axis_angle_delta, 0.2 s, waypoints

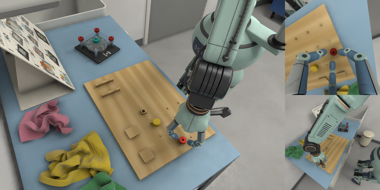R 439 304 48, 0 -1 -100, 83 56 -1, 36, tips 0 -26 147, 22 13 147, -23 13 147. Base. Camera 740 479 606, -38 -52 -77, -85 53 6

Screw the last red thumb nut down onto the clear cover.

position: 0.0 0.4 -0.5; rotation: 0.80 0.12 0.59 0.8; gripper: 3.6; thumb: 0.0 0.0 -0.1; index: 0.0 0.0 0.0; middle: 0.0 0.0 0.0
base: 0.0 0.0 0.0
